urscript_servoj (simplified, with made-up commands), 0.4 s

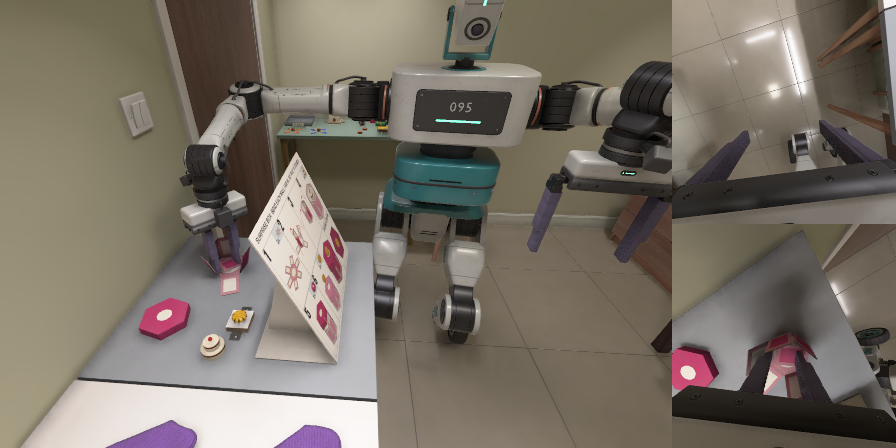R joints 98 80 -108 92 -90 79 -46, 426 -506 17, 3 -2 -100, -85 52 -4, 41. L joints 108 46 -93 107 105 -96 62, 426 199 172, 0 0 -100, 0 -100 0, 128. Torso joints 199. Base. Camera 943 -115 512, -82 -19 -55, -22 98 -1
right: servoj([1.7145, 1.3920, -1.8839, 1.6027, -1.5731, 1.3701, -0.8114])
right: rq_move(173)
left: servoj([1.8919, 0.8053, -1.6216, 1.8698, 1.8381, -1.6774, 1.0735])
left: rq_move(0)
set_torso([0.199])
set_base([0.000, 0.000, 0.0000])

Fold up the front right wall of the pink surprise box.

right: servoj([1.7061, 1.3820, -1.8874, 1.5828, -1.5584, 1.3657, -0.8238])
right: rq_move(174)
left: servoj([1.8915, 0.8029, -1.6219, 1.8671, 1.8382, -1.6779, 1.0731])
set_base([0.000, 0.000, 0.0003])
